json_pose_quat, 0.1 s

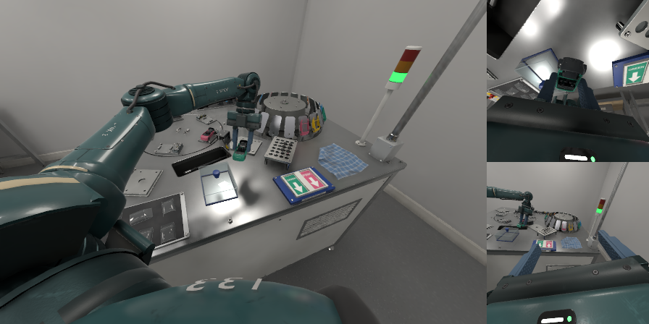R 339 -335 326, 76 65 -7, 62 -68 39, 110. L 521 278 110, -35 -8 -93, 21 -98 0, 41. Base. Head 29 40. Camera 104 41 444, 67 37 -64, 48 -88 0
{"right": {"position": [0.339, -0.335, 0.326], "rotation": [0.104, -0.623, -0.384, -0.674], "gripper": 0.110}, "left": {"position": [0.521, 0.278, 0.110], "rotation": [0.021, 0.977, 0.104, -0.183], "gripper": 0.041}, "base": [0.000, 0.000, 0.000], "head": [0.505, 0.700]}

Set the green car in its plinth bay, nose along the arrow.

{"right": {"position": [0.339, -0.335, 0.325]}, "left": {"position": [0.527, 0.224, 0.109], "rotation": [0.035, 0.964, 0.184, -0.189], "gripper": 0.033}}
